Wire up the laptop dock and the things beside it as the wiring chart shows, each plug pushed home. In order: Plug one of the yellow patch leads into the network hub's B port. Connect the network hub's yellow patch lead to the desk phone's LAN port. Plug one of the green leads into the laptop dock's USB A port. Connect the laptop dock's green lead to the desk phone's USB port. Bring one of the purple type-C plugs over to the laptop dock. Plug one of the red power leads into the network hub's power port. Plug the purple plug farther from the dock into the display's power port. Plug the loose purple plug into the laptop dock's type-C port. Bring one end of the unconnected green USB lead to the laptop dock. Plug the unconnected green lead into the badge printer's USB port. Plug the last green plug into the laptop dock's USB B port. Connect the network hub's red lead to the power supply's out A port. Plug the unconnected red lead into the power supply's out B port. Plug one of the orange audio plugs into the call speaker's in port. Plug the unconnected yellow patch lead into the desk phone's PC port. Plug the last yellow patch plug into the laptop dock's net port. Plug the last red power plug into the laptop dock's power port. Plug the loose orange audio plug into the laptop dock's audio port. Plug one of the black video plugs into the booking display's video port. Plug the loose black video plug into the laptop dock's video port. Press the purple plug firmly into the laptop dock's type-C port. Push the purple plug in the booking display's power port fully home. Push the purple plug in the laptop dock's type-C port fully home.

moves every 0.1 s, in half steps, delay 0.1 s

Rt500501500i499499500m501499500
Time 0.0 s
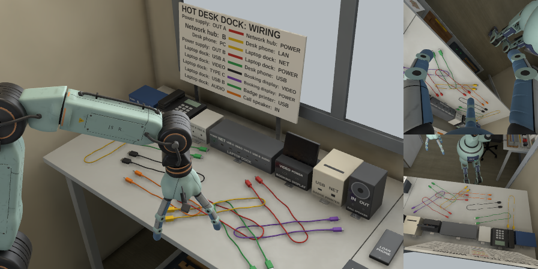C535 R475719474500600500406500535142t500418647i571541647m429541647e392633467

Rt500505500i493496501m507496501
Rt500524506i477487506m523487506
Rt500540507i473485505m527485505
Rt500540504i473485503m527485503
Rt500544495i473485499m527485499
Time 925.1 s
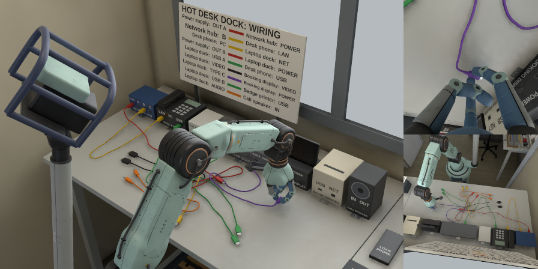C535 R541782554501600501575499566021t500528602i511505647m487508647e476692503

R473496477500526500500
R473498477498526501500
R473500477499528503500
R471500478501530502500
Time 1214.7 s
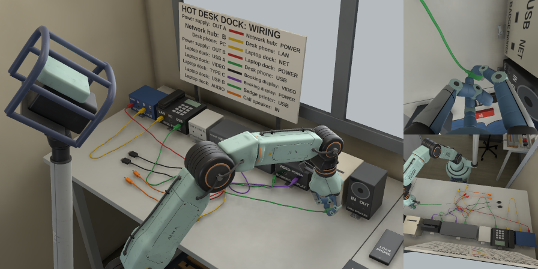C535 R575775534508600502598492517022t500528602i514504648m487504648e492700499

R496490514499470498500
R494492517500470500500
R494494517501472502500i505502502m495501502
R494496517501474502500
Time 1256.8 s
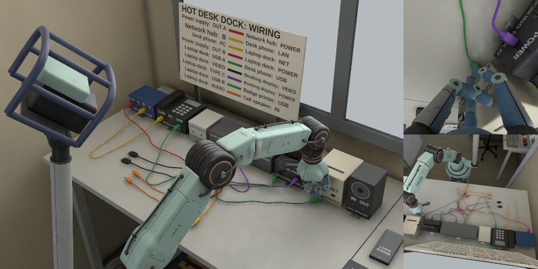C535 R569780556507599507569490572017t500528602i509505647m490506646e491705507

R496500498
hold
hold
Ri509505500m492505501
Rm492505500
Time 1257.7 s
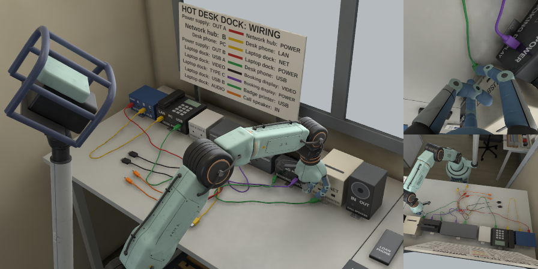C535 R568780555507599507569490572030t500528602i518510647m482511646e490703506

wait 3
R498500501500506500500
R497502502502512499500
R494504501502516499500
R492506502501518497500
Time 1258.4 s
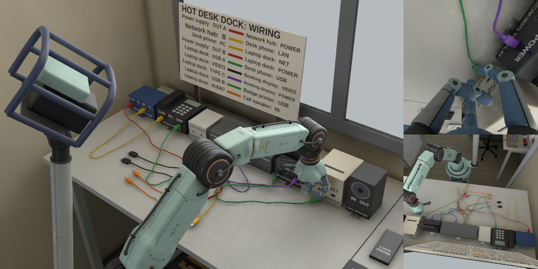C535 R567780556508599507572489568030t500528602i518510647m482511646e490703506

R493506504501518497500
R492506502502520499500
R494504501502520499500
R494506501502518499500
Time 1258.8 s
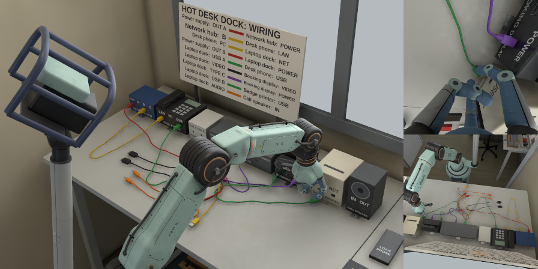C535 R566781556510599507581488557030t500528602i518510647m482511646e488701506

R494504501501516497500
R496504500501514497500
hold
R498500501500502500500
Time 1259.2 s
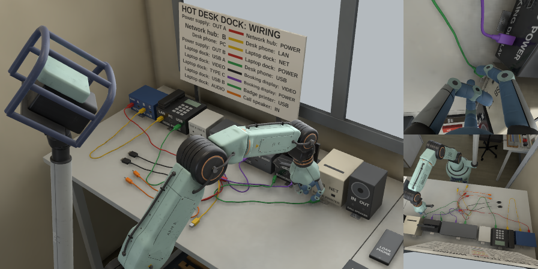C535 R565782556512599506588486546030t500528602i518510647m482511646e486700506

hold
hold
hold
R504498502504506491500
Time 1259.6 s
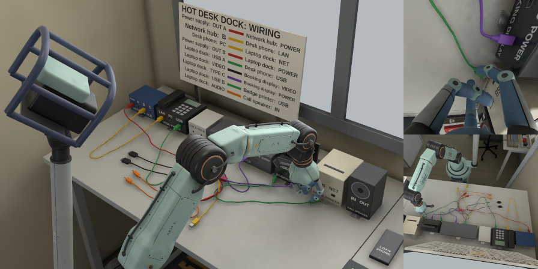C535 R564782556513599506588486545030t500528602i518510647m482511646e486700506

R507498505510514481500
R508496507514522469500
R508496507517528458500
R506496506513522467500
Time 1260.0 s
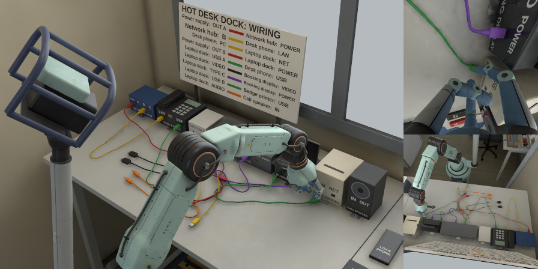C535 R567782558532594511589467532030t500528602i518510647m482511646e481696504

R504496507507512480500
R503498505503506489500
hold
hold
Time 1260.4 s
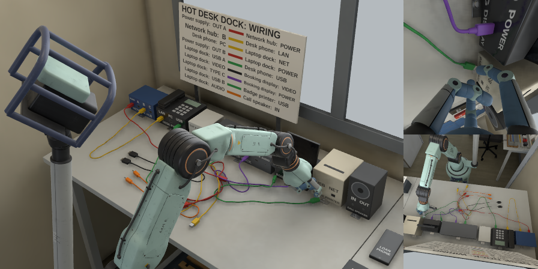C535 R568781559545588512585453522030t500528602i518510647m482511646e476692503

R502500499
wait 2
R500502500
R500506500
R500510500
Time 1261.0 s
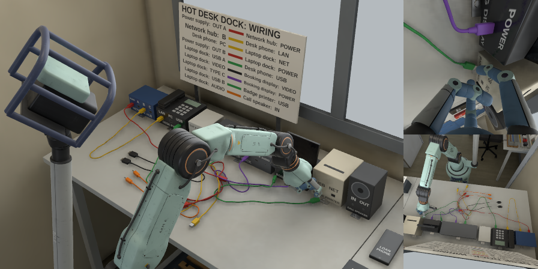C535 R568781559545588512585453522030t500528602i518510647m482511646e476692503

R502510499500498500500
R502510499
R499512498
R500512500
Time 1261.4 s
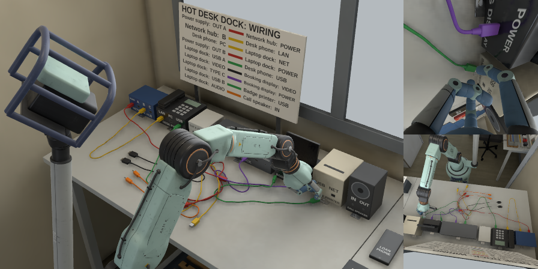C535 R568784558545588512585453523030t500528602i518510647m482511646e477692503

R502510499500498500500
R502510499
R499510498
R500510500
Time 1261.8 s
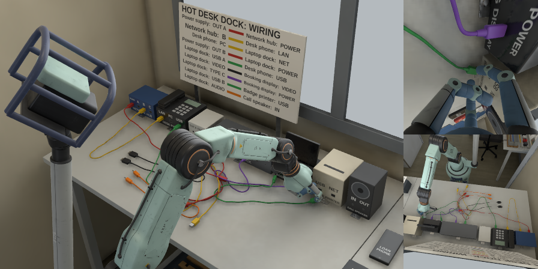C535 R568786558545588512585453524030t500528602i518510647m482511646e478693503

R500512500
R500512500
R500510500
R500510500
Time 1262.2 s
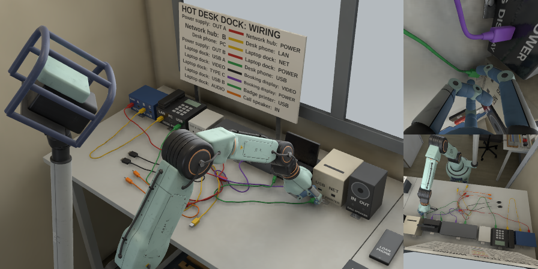C535 R568788558545588512585453524030t500528602i518510647m482511646e478694504

R500512500
R500512500
R500510500500498500500
R500500500500500500500i501500500
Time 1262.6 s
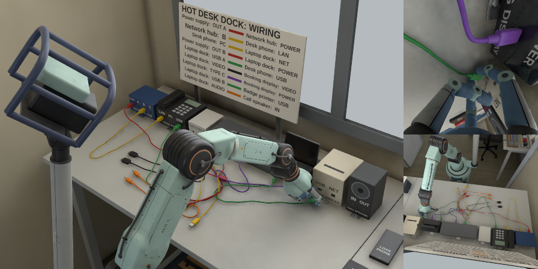C535 R568790558545588513585453524030t500528602i517511646m482511646e479694504

Ri502499500
hold
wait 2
Ri500500501
hold
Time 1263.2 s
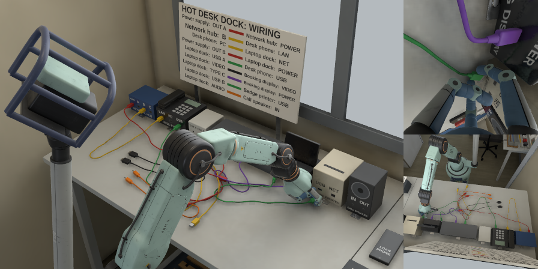C535 R568790558545588513585453524031t500528602i519510646m482511646e479694504

R500500500500498500500i499500501
R500500500
hold
Ri500500499
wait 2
Ri493496500m508495501
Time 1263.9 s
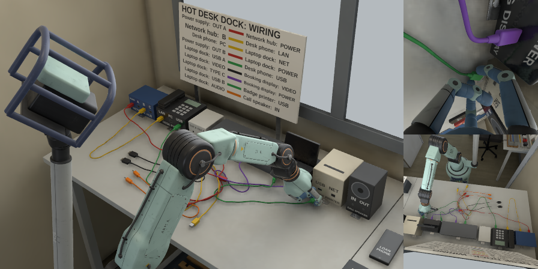C535 R568790558545588513585453525030t500528602i518510646m482511646e479694504

Rm508495500
Ri493496500m508494499
R500502500i491495498m512492497
Ri487493497m516490495
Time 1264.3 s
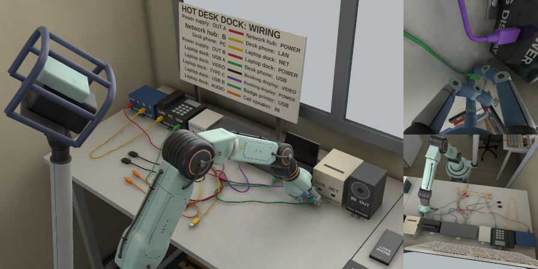C535 R568790558546588513585453525025t500528602i515508648m485508648e479694504

Ri483492494m518489492
Ri480493491m521488488
Ri477494487m521490487
Ri478497488m520493488
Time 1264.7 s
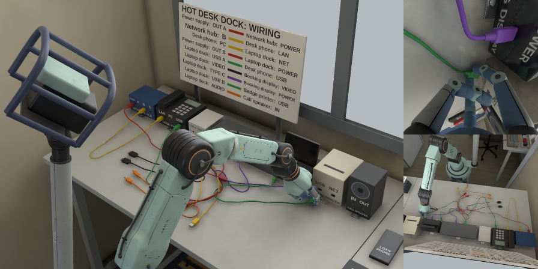C535 R569789558546588513584452524022t500528602i514505649m486505649e478694504

Ri478500489m520497489
Ri477503489m521499489
Ri476504488m523501488
hold
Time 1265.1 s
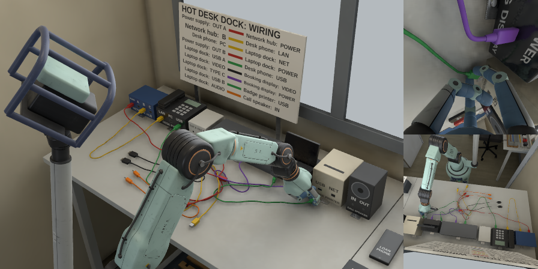C535 R568789558546588513584452525022t500528602i513507648m486506648e478694504

R497502495
R492498491501500502500
R487494486499500503500
R486492485
